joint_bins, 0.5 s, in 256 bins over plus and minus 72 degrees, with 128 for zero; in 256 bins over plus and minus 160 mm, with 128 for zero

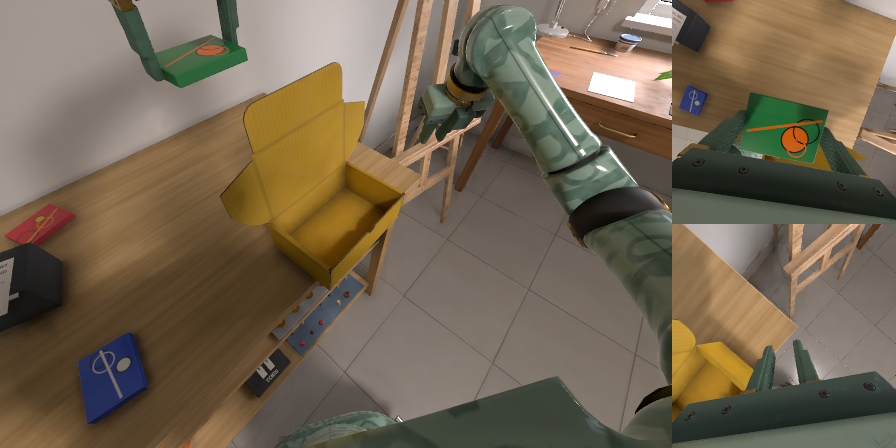R joints 63 39 -29 95 97 -133 76, 603 -326 147, 34 -1 -94, -2 -100 1, 26. L joints 126 9 -89 66 146 -134 143, 577 70 347, 19 15 -97, 62 -79 -1, 99. Torso joints 258. Base. Head -13 53. Camera 173 -17 485, 59 -14 -80, -23 -97 0

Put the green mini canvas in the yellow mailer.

128 128 128 128 128 128 128 61 134 98 124 108 135 132 136 207 128 128 128 128 128 128
